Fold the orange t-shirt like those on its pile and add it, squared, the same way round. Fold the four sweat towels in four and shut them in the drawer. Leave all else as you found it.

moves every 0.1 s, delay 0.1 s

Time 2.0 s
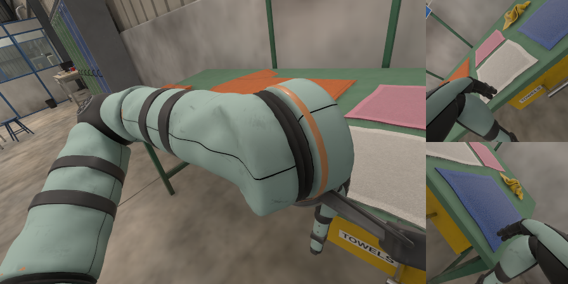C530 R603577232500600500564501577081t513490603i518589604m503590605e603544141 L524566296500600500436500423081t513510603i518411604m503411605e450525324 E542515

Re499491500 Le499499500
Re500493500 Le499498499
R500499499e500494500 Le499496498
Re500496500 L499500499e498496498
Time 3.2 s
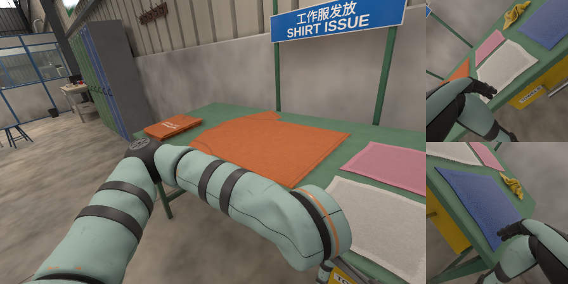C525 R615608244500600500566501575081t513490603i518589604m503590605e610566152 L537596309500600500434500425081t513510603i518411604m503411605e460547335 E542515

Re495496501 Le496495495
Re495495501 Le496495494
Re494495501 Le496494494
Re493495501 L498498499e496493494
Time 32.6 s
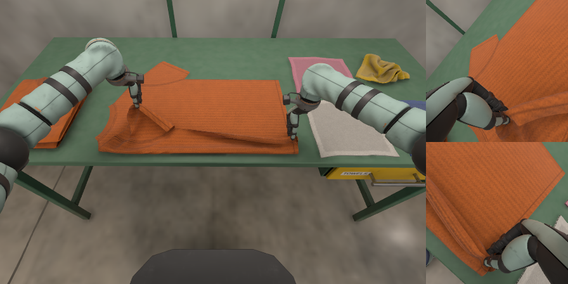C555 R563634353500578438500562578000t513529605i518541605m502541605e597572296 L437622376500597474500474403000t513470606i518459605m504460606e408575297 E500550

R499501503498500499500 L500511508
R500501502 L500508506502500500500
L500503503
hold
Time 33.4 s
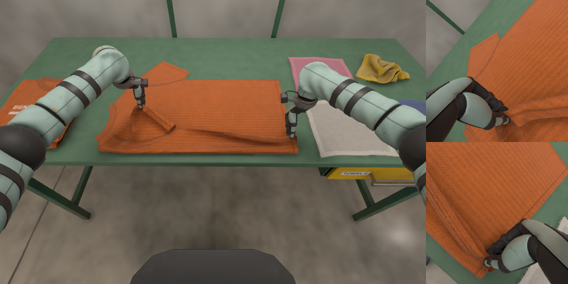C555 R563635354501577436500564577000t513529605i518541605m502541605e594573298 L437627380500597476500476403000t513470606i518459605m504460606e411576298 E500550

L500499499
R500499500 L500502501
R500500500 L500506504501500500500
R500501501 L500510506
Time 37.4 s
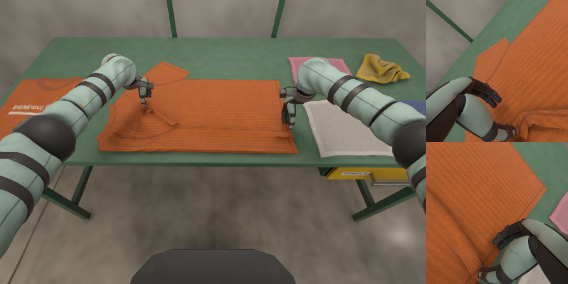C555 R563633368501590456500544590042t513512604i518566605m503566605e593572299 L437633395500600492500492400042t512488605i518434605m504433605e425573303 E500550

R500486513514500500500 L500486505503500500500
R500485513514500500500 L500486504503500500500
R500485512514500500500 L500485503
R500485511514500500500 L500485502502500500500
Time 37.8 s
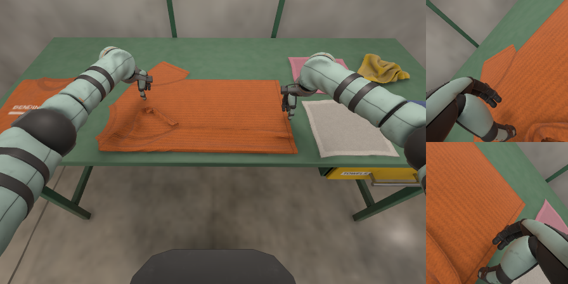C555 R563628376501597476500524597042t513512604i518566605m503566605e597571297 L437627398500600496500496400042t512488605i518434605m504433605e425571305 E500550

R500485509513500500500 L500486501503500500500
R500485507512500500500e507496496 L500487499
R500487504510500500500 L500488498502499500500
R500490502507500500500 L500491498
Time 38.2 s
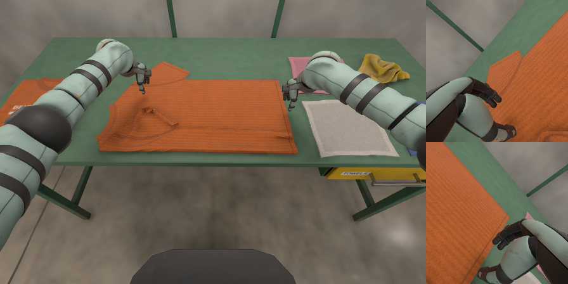C555 R563622381501600495500505600042t513512604i518566605m503566605e601570294 L437622400500600499500499400042t512488605i518434605m504433605e423570304 E500550

R499494501504500500500 L500495498
R500497500
hold
hold
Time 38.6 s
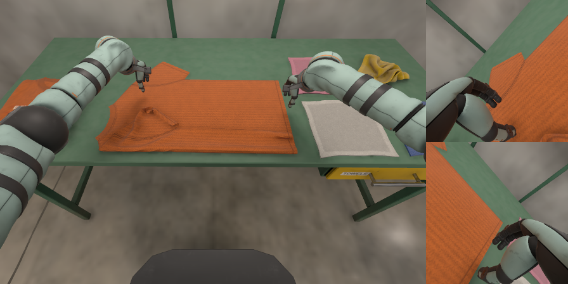C555 R563620382500600500500500600042t513512604i518566605m503566605e602570294 L437621400500600500501500400042t512488605i518434605m504433605e423570304 E500550

E500502
E500518
E500543
E500565
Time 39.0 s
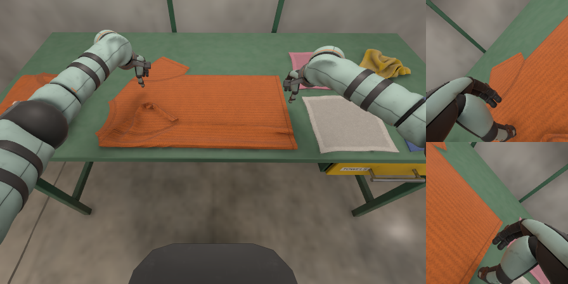C559 R563619383500600500500500600042t513512604i518566605m503566605e602569295 L437620401500600500501500400042t512488605i518434605m504433605e422569305 E500554

E500569
E500552
hold
hold
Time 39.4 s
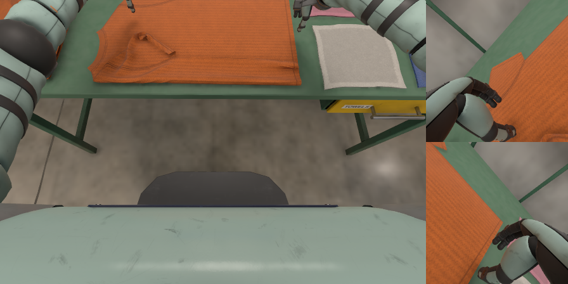C573 R563616387500600500500500600042t513512604i518566605m503566605e602565300 L437616406500600500501500400042t512488605i518434605m504433605e422565310 E500568

hold
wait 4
L499497498
R500497499e500503502 Le498503501
Re501505503 L500497497e494508502
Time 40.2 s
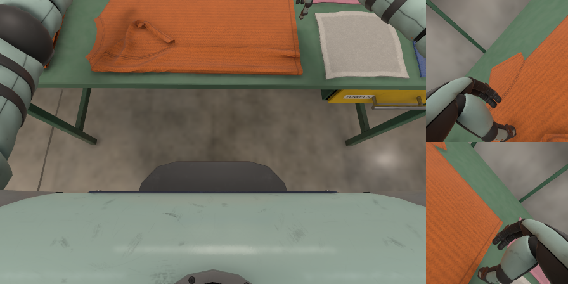C573 R563615387500600500500500600042t513512604i518566605m503566605e602565300 L437615406500600500501500400042t512488605i518434605m504433605e422565310 E500569

Re502507504 Le493511502
R499496499e503508504 L500496499e493511503
Re504509504 Le492513504
Re505510505 Le490515504
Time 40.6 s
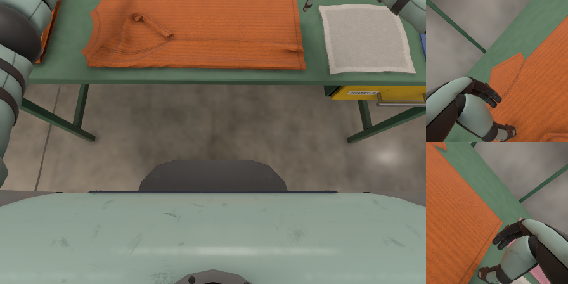C575 R563609385500600500500500600042t513512604i518566605m503566605e604562299 L437609403500600500501500400042t512488605i518434605m504433605e417565308 E500569

Re505511506 Le491516505
Re504512506 Le491516505
Re504512506 Le492515506
Re504512506 Le493515506
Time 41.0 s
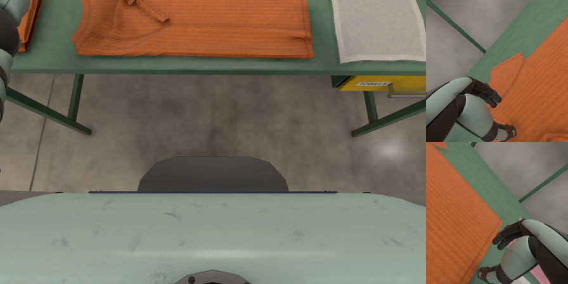C577 R563599380501600500500500600042t513512604i518566605m503566605e607558296 L437599399500600500501500400042t512488605i518434605m504433605e412562305 E500569

Re503511506 Le494515506
R500498499e502511506 Le495513506
Re501510506 L500498498e497511506
R500499499e501508505 L499499498e498510505
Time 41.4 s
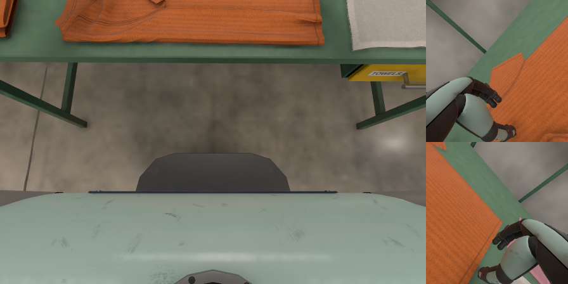C579 R563589375500600500500500600042t513512604i518566605m503566605e610553293 L437589394500600500501500400042t512488605i518434605m504433605e408559303 E500569

Re500507505 L500499499e500508504
R499499498 L500499499e501505504
hold
R500499499
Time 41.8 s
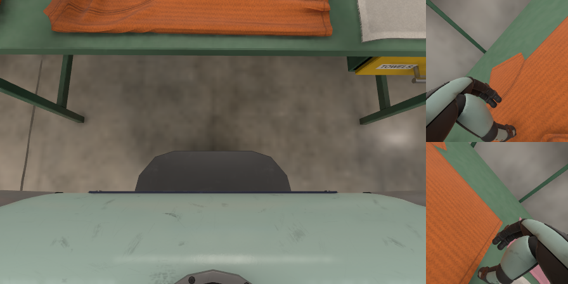C580 R563585373501600500500500600042t513512604i518566605m503566605e610550292 L437585391500600500501500400042t512488605i518434605m504433605e407556301 E500569

hold
hold
hold
E500499
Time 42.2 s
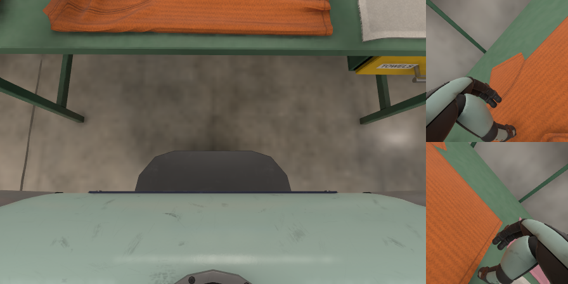C580 R563585373500600500500500600042t513512604i518566605m503566605e610550292 L437585392500600500501500400042t512488605i518434605m504433605e407556301 E500569

E500485
L500499498 E500459
E500432
E500417
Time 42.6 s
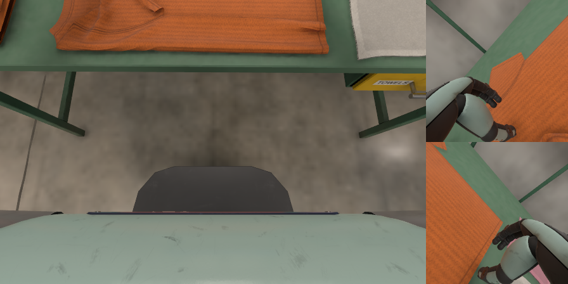C572 R563586370500600500500500600042t513512604i518566605m503566605e610551289 L437587388500600500501500400042t512488605i518434605m504433605e407558298 E500561

E500424
E500449
hold
hold
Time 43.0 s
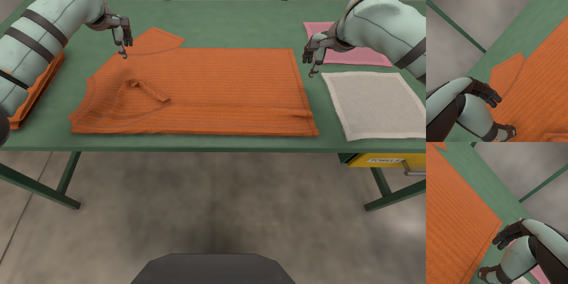C557 R563591365500600500500500600042t513512604i518566605m503566605e610555284 L437591384500600500501500400042t512488605i518434605m504433605e407562293 E500546

hold
hold
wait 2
R500499493t500503500i500498500m500498500 L500499495500498500500t500503500i500497500m500497500
R501499486t500509500i500492500m500492500 L501499491500494500500t500508500i500492500m500492500
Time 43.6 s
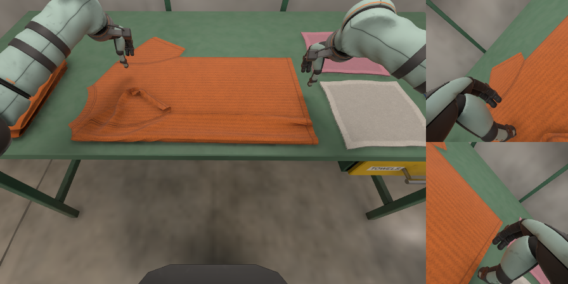C556 R563591365500600500500500600042t513512604i518566605m503566605e611556283 L437591383500600500501500400042t512488605i518433605m504433605e407562293 E500545

R501499481t500512500i500488500m500489500 L502499488500491500500t500508500i500492500
R502500478t500511500i500489500m500489500 L502500486500489500500
R502503476t500510500i500490500m500490500 L502502484500487500500
R501505474t500506498i500497499m500498499 L502503482500486500500
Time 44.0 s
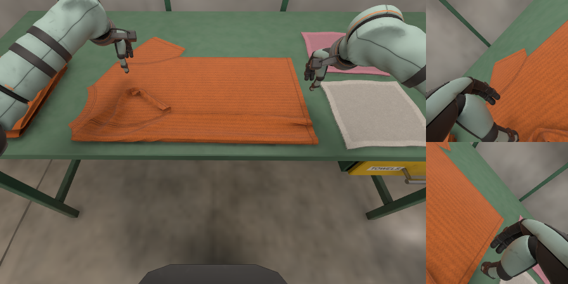C556 R564591356501600501500499600019t513523604i518555605m503555605e616555278 L438592378500600500516500401057t512496605i518426605m504426605e405564291 E500545

R501506475t500499500i500499500m500499500 L502504482500486500500
R501506477t500502500i500498500m500498500 L503506482500485500500
R501508478499500501500t501508498i500494499m500497500 L503508482500485500500
R501510480t500500501i500499500m500499500 L503508483500485500500
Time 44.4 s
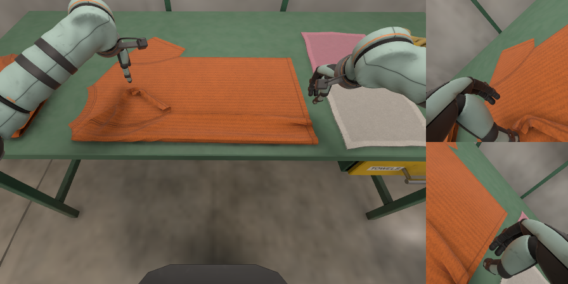C556 R565595346500600501500499600013t513526604i518552605m503552605e621554271 L439594371500600501538501407058t512496605i518425605m504425605e403567290 E500545

R501510482t500501500i500499500m500499500 L503509483499485500500
R500511483t501508497i500495498m500497499 L503510483499485500500
R500513483t500500501i500500501m500499501 L503512482500486500500
R500514485t500504499i500498500m500499500 L503514482500487500500
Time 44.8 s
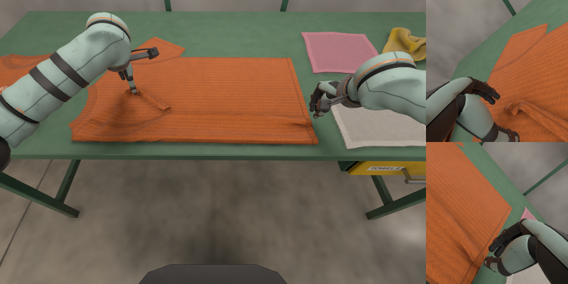C556 R565600338500600500500500600003t513532603i518547604m503550604e624555267 L441599363500600500558500418058t512496605i518425605m504425605e404571289 E500545

R500516488t499495502i500503502m500501501 L503516484499490500500
R500517491 L502518487499493500500
R499515493 L501517490500495500500
R499510495i500501500 L501512493500496500500
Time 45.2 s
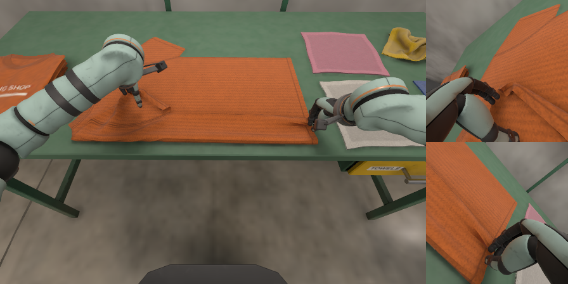C556 R565608334500600500500500600007t513530604i518550606m503550605e625558264 L442607357500600500569500427058t512496605i518425605m504425605e405575287 E500545

R499505497 L501506496
hold
hold
R500498499
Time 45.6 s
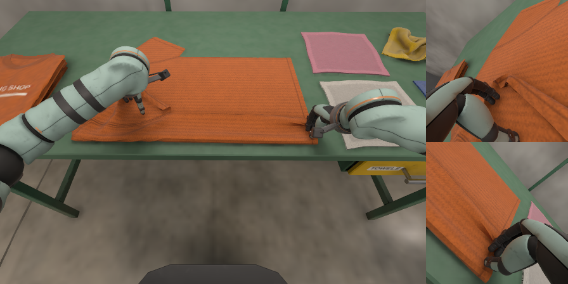C556 R565611333500600500500500600009t513529605i518550606m503550605e625559264 L442610356500600500571500429058t512496605i518425605m504425605e405576287 E500545

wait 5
R500499502 L501499503
R500499504 L502500507
R499500506 L504500509
R499500508 L505500510
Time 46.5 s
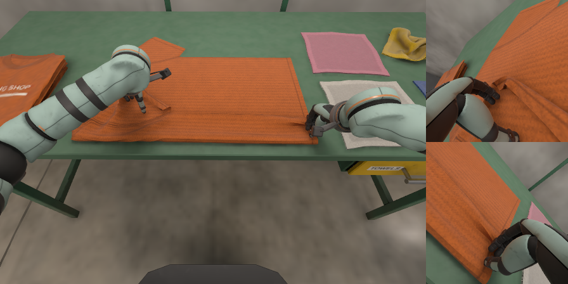C556 R565611334500600500500500600009t513529605i518550606m503550605e624560265 L443611359500600500571500429058t512496605i518425605m504425605e408576289 E500545

R500499510 L506500512
R500499511 L507500514
R500499513 L509499516
R500499516 L509499518
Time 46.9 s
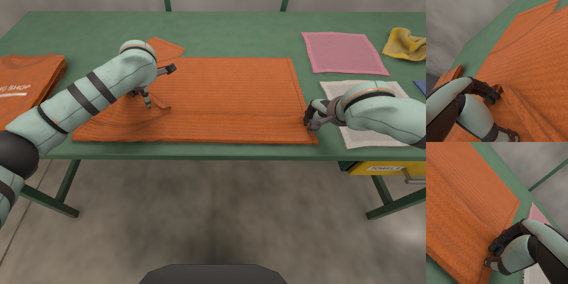C556 R565611340500600499500501600009t513529605i518550606m503550605e622562268 L446611365500600500571500429058t512496605i518425605m504425605e414575292 E500545

R499499518 L510498518
R500499518 L510498518
R500499518 L510499518
R499499518 L510499518
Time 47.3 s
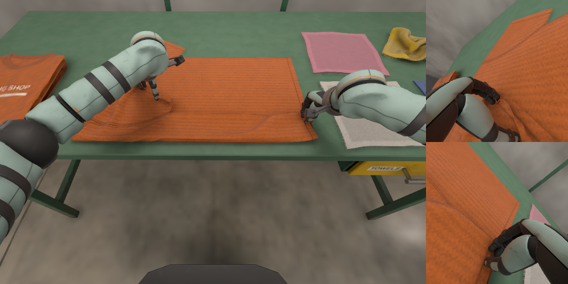C556 R565612348500600499500501600009t513529605i518550606m503550605e619563272 L451612374500600499571500429058t512496605i518425605m504425605e424571297 E500545

R499498517 L509498518501501500500
R499497516 L507497519501502500500m500499500
R500493514 L506493518501504500500
R500488512 L504488516501507500500
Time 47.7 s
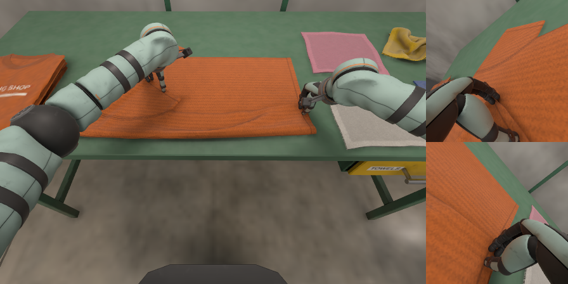C556 R565611356499600499500501600009t513529605i518550605m503550605e615564277 L455611383500600499569500428058t512496605i518425605m504425605e434566300 E500545

R500485510 L503485513501509500500
R499482509 L501483510501510500500
R499483508 L498484507500512499500
R499485507 L495485503500515499500
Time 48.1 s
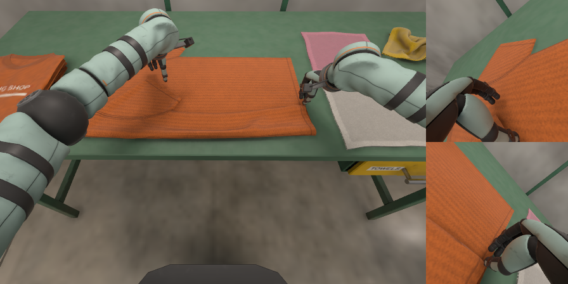C556 R565605361500600500500500600009t513529605i518550605m503550605e613562280 L456605389500600500558500418059t512496605i518425605m504425605e436561302 E500545

R499486505 L493486501501516500500
R499485505 L492486500501515500500
R499486504 L491487499500514500500
R499488502 L490489498500513500500
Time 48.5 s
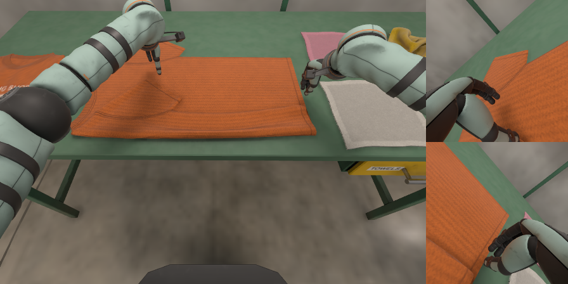C556 R565600364500600500500500600009t513529605i518550605m503550605e612559281 L453600390500600500537501407059t512496605i518425605m504425605e427560301 E500545

R500490501 L489490498500511499500e487494498
R500491501 L489490498500509499500e489494498
R499492500 L491491497500508500500
R499493499 L492494497500506500500
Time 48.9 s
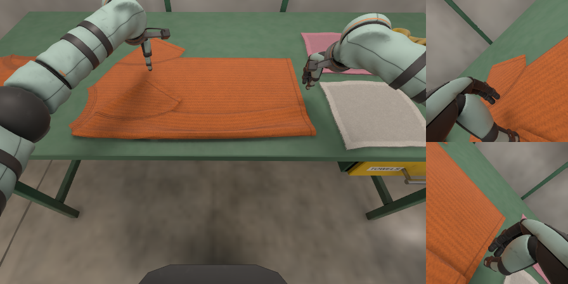C556 R565596365500600500500500600009t513529605i518550605m503550605e611558282 L449596390500600500522500402059t512496605i518425605m504425605e421559299 E500545

L495496498500503500500
L498498498500501500500
hold
hold
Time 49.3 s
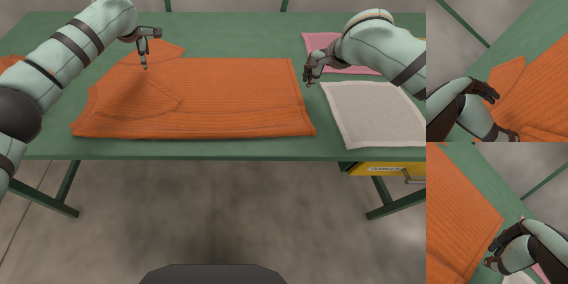C556 R565595365500600500500500600009t513529605i518550605m503550605e611558282 L447595390500600500517500401059t512496605i518425605m504425605e419559299 E500545

hold
R499498497t500497500i500502500m500502500 L497498492500501500500t500498500i500504500m500503500
R498498494t500492500i500508500m500508500 L493498485t500493500i500509500m500508500
R496498491t500491500i500509500m500509500 L490498480500502500500t500489500i500513500m500512500
R496499490 L488499475t500489500i500512500m500512500
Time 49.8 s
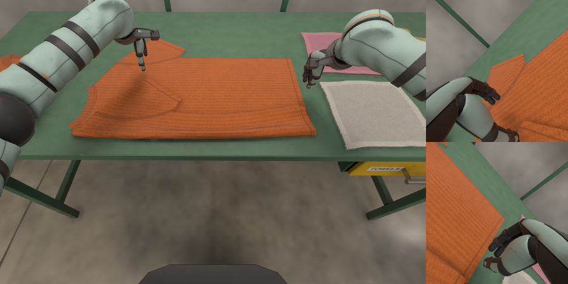C556 R565595363500600500500500600017t513525605i518554605m503554605e612557281 L445595386500600500516501401051t512493605i518431605m504429605e412561296 E500545

R496499489t500496500i500504500 L486500470499503499500t500490500i500505500m500505500
R495499488 L485500468499504499500t500497500i500504500m500505500
R495500487 L484500467500503500500t500497500
R496501486 L484502467500503500500m500502500
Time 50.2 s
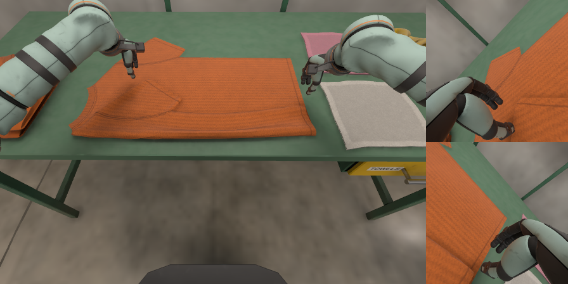C556 R563596359500600500500500600027t512520605i518560605m503559605e614557280 L439596374500600501511501401032t512483605i518439605m504438605e398564287 E500545

R497502486 L484503467499504500500t501491498i500506499m500503499
R497503486 L483503468499505500500t500498500i500501500m500501500
R497505486 L483505468499505500500i500499500
R497507486 L484506469499504500500
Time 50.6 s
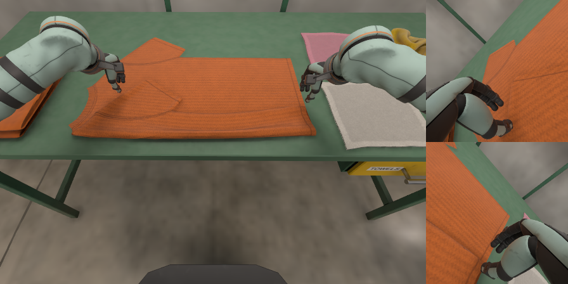C556 R562597353500600500500500600028t512519605i518560605m503559605e616558277 L432598359500600501505501400024t513479604i518443605m504441605e386564276 E500545

R498511486 L484511471499504500500
R500515486 L485516474e482498477
R500519489 L490520481499501499500
R500522492 L495522488
